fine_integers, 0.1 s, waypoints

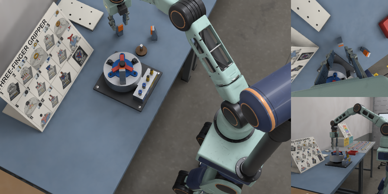R 624 -216 134, -1 1 -100, -53 -85 0, 42. Base. Camera 49 682 1849, 17 -35 -92, -89 -47 1
62402,-21578,13366,-30167,8717,210,4234,0,0,0

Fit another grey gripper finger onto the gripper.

63519,-23527,12172,-30365,8060,18,4234,-7,48,-1
